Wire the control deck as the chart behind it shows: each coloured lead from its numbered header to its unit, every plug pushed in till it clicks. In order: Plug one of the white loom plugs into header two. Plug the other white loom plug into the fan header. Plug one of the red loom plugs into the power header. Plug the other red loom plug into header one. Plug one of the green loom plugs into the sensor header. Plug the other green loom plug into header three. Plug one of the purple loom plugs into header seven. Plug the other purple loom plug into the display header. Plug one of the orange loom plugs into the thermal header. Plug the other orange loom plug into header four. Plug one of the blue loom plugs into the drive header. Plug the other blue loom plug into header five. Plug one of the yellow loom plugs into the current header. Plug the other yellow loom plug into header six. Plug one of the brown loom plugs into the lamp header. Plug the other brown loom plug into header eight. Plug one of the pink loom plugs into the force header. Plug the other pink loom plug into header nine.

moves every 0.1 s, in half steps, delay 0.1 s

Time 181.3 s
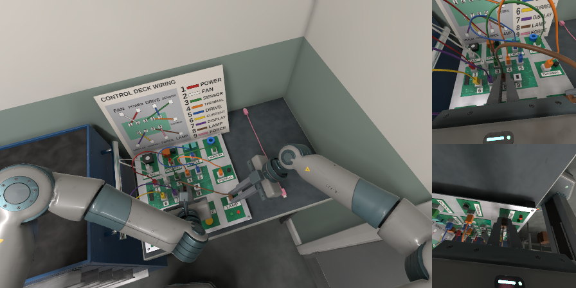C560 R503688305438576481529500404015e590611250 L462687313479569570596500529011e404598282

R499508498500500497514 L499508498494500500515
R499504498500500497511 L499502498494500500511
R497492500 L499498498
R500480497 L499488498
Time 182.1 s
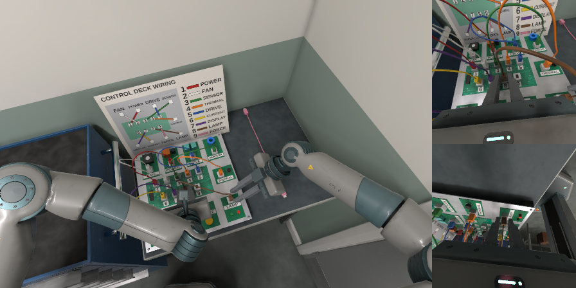C560 R505684306439577481529500404023e591610249 L462685311479571568596500529022e404596282

R583416568507480481500 L529452448
R586414579509476477495 L536450447
R587414586511472472500e436448558 L541450446
R585416586512470471497e428444560 L544452446
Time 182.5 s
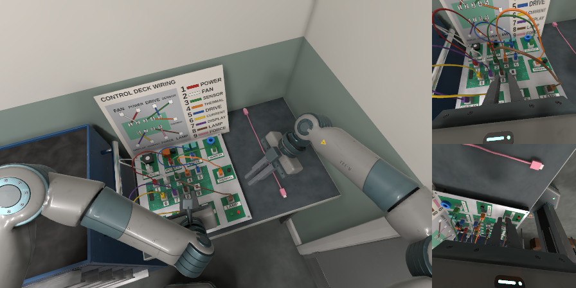C560 R518672316448583479539501408013e587604252 L467678304480570568596500529022e408591279

R577420576515468468500 L546452447
R563426564518466469500 L546452447
R545434546519464467500 L548452448
R529442530522462468500 L549452450
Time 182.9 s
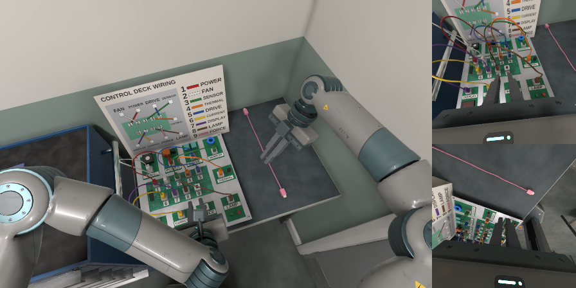C560 R530660329465591478554501416009e577596260 L475671296479571568596500529022e415587276

R513452515525462468500 L550452451
R500460503526462469503 L552452453500502500500
R488466492526462472500 L554448459500506500500
R480472486527464474500 L554448464500508500503
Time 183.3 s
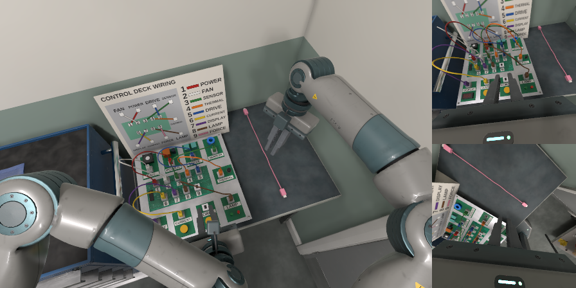C560 R533653331485598486570501429012e572588261 L483663289480570568596500529022e423584272

R475478487529464475500 L556446473502512499500
R472484492530464477503 L557444483502518499500e520486483
R476492505530464479500 L554444498502522499500e506490492
R477500520531462481500 L552446511502526499504
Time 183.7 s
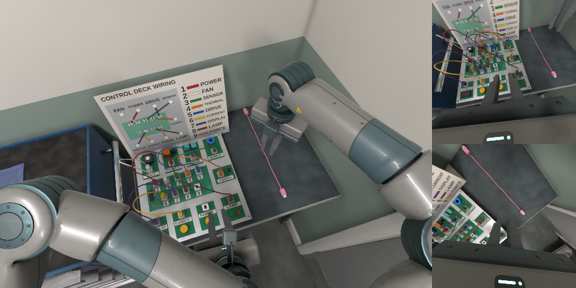C560 R529650330500600500583500444015e573582257 L492655285484570569598500522025e428580268

R480508535532462483500 L545450525502528499500
R482514550534462484504e498500501 L539456533502528499500
R485522566534464487500e498508507 L533460538503528500500
R487528580535464488500 L530464540502530499504
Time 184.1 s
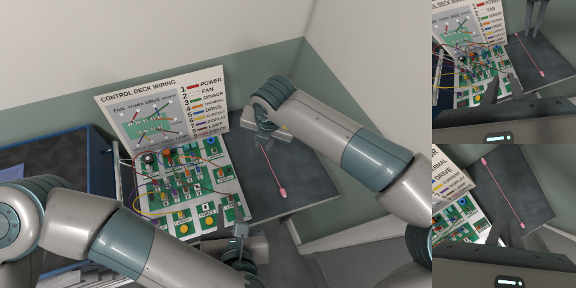C560 R527651336507598518593500462019e573581256 L499648289495570571600500508029e426578268

R490536596536464490500 L528466542502530499500
R493542609537462491503 L526466546502530499500
R495548620539462493500 L525468544502530499500
R498552629539464496500e496558532 L524468543502528499503
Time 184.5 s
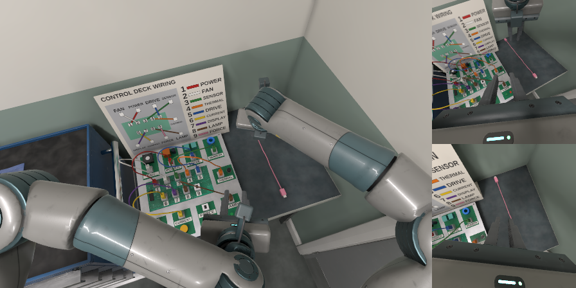C560 R525657351507593537598500482022e573584259 L504643296506570571600500492033e421577269

R499556633538464499500e493564535 L522472534502524499500
R500558638538464499504e490572538 L517478525502518499500
R500562638540464500500e490582538 L510486515
R500566635539464503500e487586537
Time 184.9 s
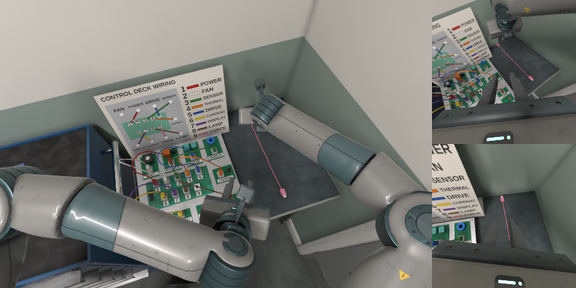C560 R525666372499583555600500501026e572593264 L508639301515570570598500479036e416577271

R496574627541464504500
R493580614539464506503 L499496498
R492574589534470505500
R493562562525478505500
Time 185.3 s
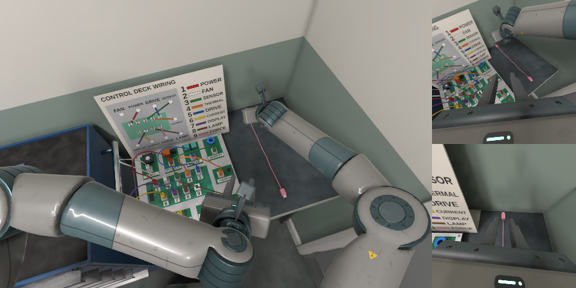C560 R524679392485571569598500521029e569606270 L508638302516570570598500478036e415577272

R495538534517488504500
hold
hold
hold
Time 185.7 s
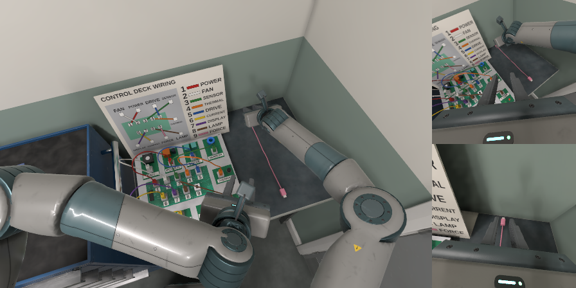C560 R523685398478565573596500529029e568616273 L508638302516570570598500478036e415577272

hold
R495516507
R492534518
R488556529
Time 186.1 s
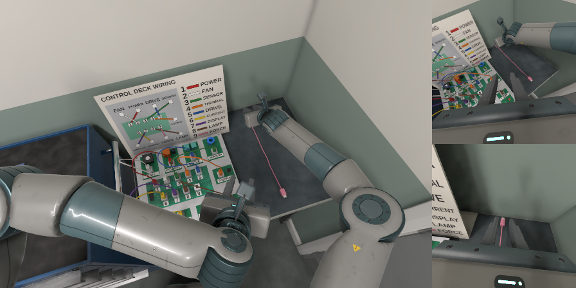C560 R523686399478564574596500528029e568617273 L508638302516570570598500478036e415577272

R485566534500502500500
R486558530
R490542522 L497498497
R495522510
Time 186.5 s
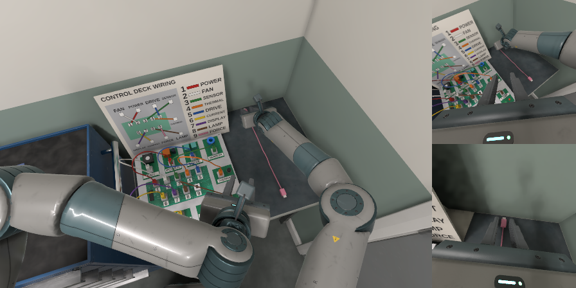C560 R521696404478564573596500528029e562624277 L508638302516570570598500478036e415577272

hold
hold
hold
hold
R497498497502500499471
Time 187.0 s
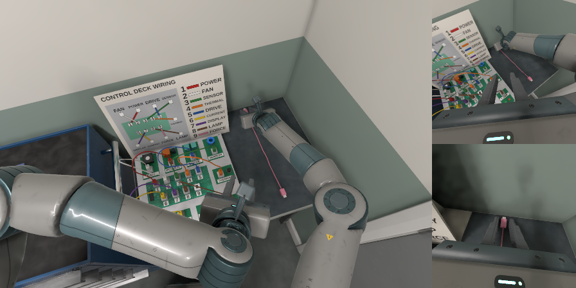C560 R521698405478564574596500528029e559627278 L508638302516570570598500478036e415577272

hold
hold
hold
R498488494
R499470493497500500500
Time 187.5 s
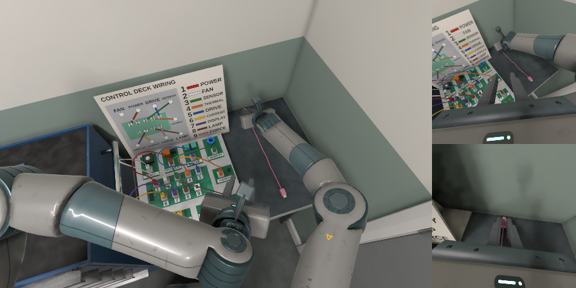C560 R521698406479564574596500528015e559627279 L508638302516570570598500478036e415577272

R503446479496502498500
R509424461493502498500
R515412437487502498500e543428468
R523404417482504494500e550418460
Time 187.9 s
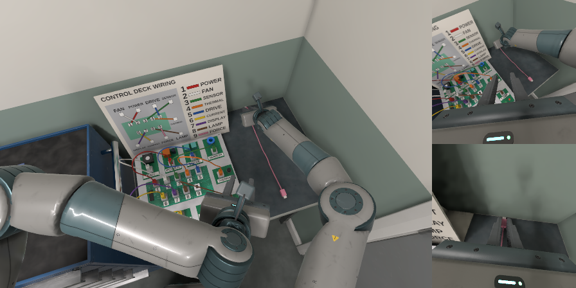C560 R522692404480565573596500527015e562622277 L508638302516570570598500478036e415577272

R527402403478504496500e553416451
R531402392475506493500e552418447
R531404389474506494500e548424445
R532402388474508494500e544428444
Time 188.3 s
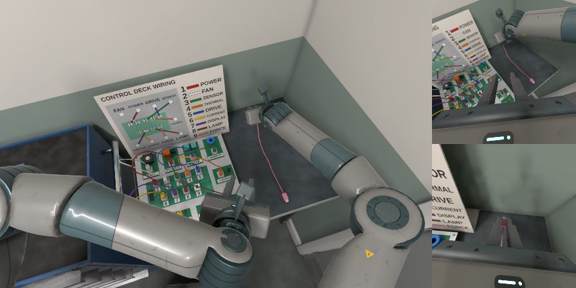C560 R526676388484573566597500524015e573605267 L508638302516570570598500478036e415577272

R534404389474508494500e538436446
R536404389474510494500e534438444
R536404389473512497500e530440445
R536402389473512497500
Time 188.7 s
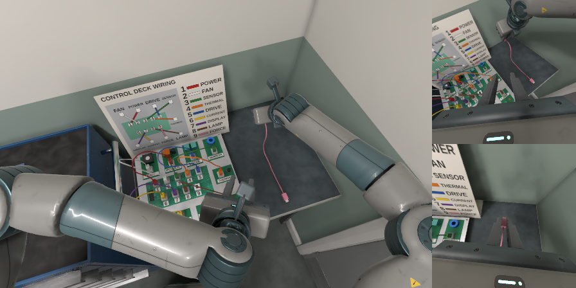C560 R532663374488581558598500520015e578597260 L508638302516570570598500478036e415577272

R536400389473514497500
R535400391473514497500
R538402391473516497500
R538402391473518497500
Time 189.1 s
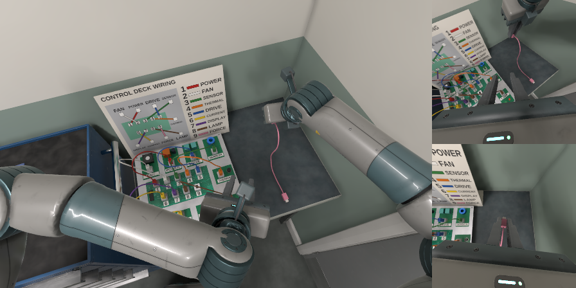C560 R538648357493588547599500513015e583588250 L508638302516570570598500478036e415577272

R539402395473520497500
R536400401475520498500e501452465
R532400414477522498500e494450471
R524400429482522500500e486450478
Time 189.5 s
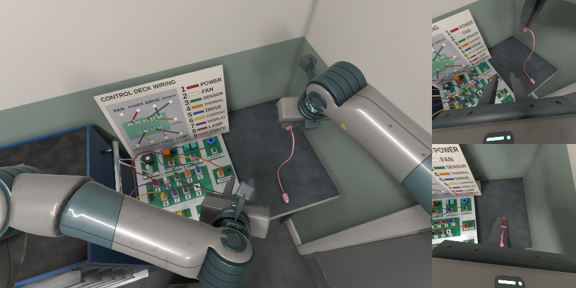C560 R544633341499593536600500503015e585582243 L508638302516570570598500478036e415577272

R521408448484526500500
R519418467486530502500
R521430482486536502500
R523436490486542502500
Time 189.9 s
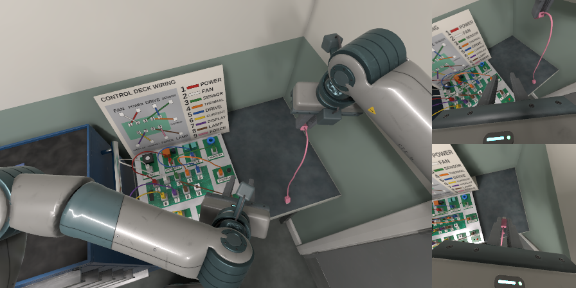C560 R548619332502596527599500490015e583574240 L508638302516570570598500478036e415577272

R522442492486546502500
R521444490487546503500
R514446488485548505500
R506448489487548506500
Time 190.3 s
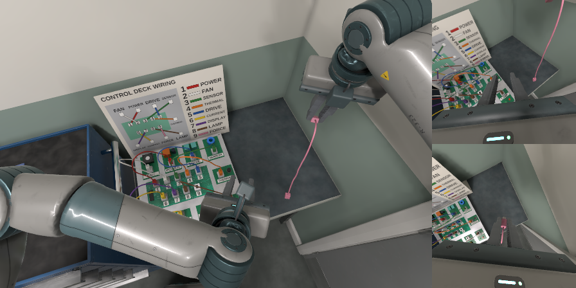C560 R552610331506598519594501467015e577568242 L508638302516570570598500478036e415577272

R496452490487548506500
R489454491487548506500
R481456490487548509500
R474458491487548509500
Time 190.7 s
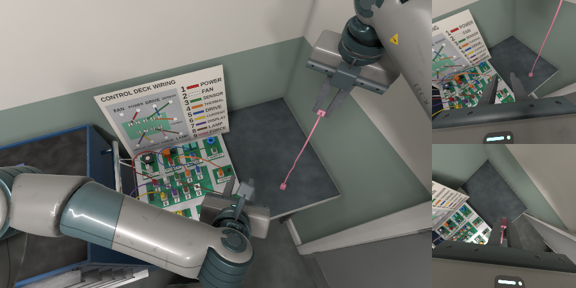C560 R553602330506599510582501443015e570564246 L508638302516570570598500478036e415577272

R468460491488546510500
R461464491491546511500e451480526
R457466490491548511500
R454468490492548512500
